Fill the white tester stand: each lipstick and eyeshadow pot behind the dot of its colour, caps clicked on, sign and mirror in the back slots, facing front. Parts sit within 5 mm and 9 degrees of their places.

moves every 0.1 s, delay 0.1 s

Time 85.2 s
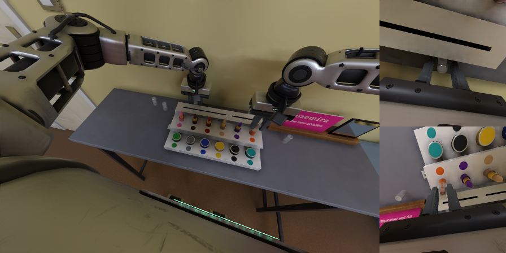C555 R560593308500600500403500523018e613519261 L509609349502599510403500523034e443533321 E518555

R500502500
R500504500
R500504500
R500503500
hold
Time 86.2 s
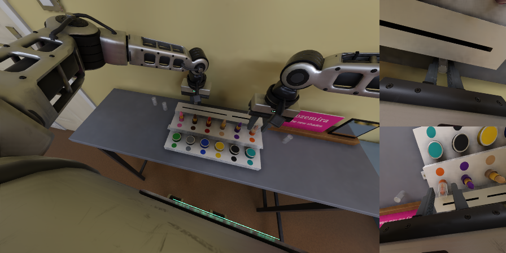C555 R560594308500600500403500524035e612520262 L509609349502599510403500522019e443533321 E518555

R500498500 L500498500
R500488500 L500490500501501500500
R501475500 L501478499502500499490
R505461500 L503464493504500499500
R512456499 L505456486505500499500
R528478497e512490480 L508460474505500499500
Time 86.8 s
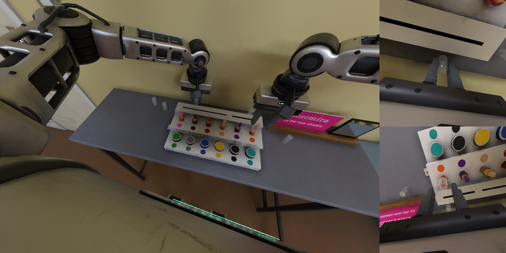C555 R561584308500600500403500524035e613516259 L509600348503599513403500523018e441528320 E518555

R544507497 L511470464504500499500
R552522497 L514478457505500499500e506483499
R552524497 L516483455505500499500e513482499
R549524496 L514488455504500499500e516488500
R544524496 L512492459504500499500e518491500
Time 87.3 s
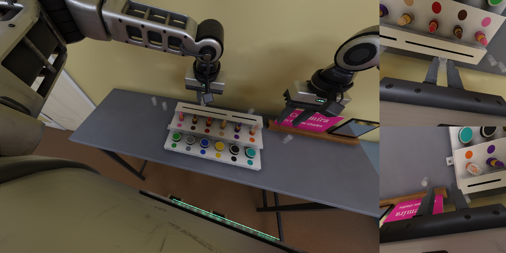C555 R583585306499600500403499523035e622518247 L516584329505597523403500523018e442517320 E518555

R529521498500499499500 L509499472503500499500
R513518499 L505505484
R504510501 L502505494
hold
hold
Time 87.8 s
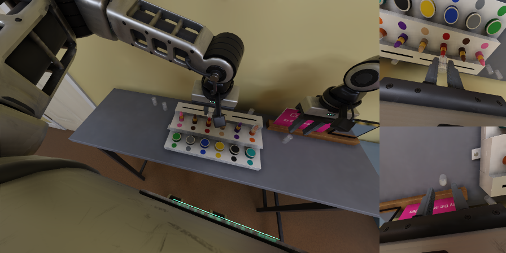C555 R596595305500600500403500523035e625523242 L520583316506596527403500523018e448516320 E518555

hold
R499511500 L500509500501500500500
R498523499 L500516500
R499530499 L500516500
R500528500500501500500 L500511501
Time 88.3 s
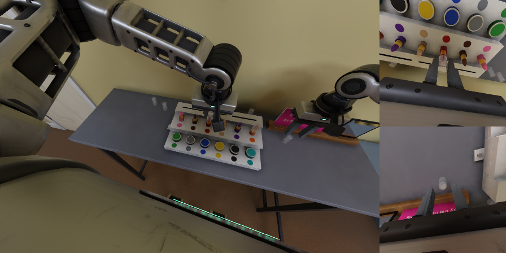C555 R596601305500600500403500523035e625525243 L520588316506596528403499523018e449518320 E518555

R500521500 L500507501
R500512500 L501504501498500500500
R500505500 L501503502496500501500
L501503503493500502500
L501503503489500502500
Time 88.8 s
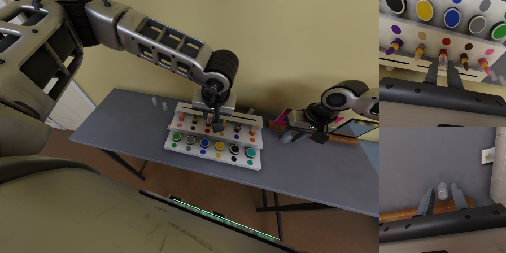C555 R596609305500600500403500523035e624529244 L520591317505597524403499523018e449520320 E518555

L500504501487500502500
L500503500492500502500
L500501500
L500500500500500500500
hold
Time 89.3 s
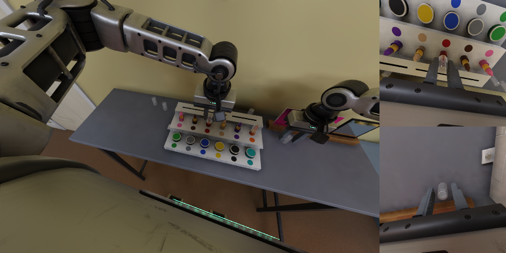C555 R596609305500600500403500523035e624529244 L520592317502599511403500523018e449522321 E518555

L500501500
L500505500
L500510500
L500513501
L500515500
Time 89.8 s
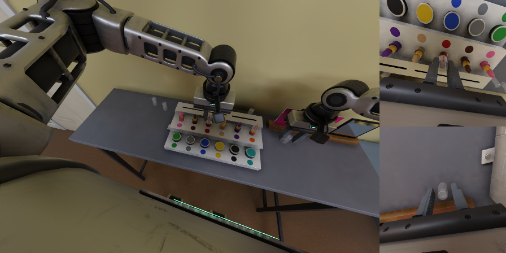C555 R596609305500600500403500523035e624529245 L520594317503599511403500523018e449523321 E518555

L499516500
L499513500499500501500
L499503500
L499495499
L499493499
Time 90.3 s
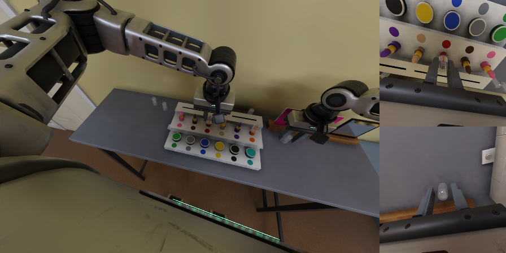C555 R596609305500600500403500523035e624529244 L520594317502599511403500523018e449524321 E518555

hold
hold
hold
L500503500
L500506500
L500506500
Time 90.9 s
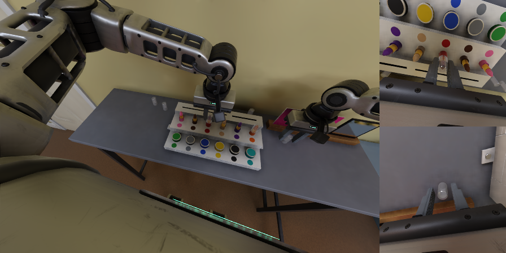C555 R596609305500600500403500523035e624529244 L520593317502599511403500523018e449523321 E518555

L500503500
hold
R500500500500500500477 L500501500500500500516
hold
hold
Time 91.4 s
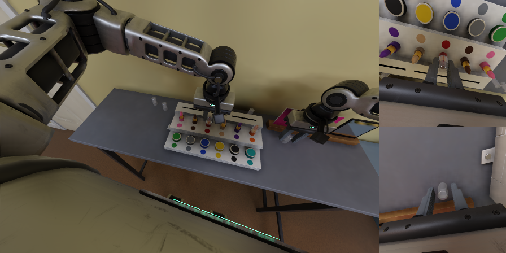C555 R596609305500600500403500523021e624529244 L520594317502599511403500523024e449524321 E518555

hold
R499494501 L500494500
R497484501501500500500e501491497 L500483500499500500500
R490472501503500500490e501484496 L498468501
R478463502503500499500e499483500 L495455503499500500500
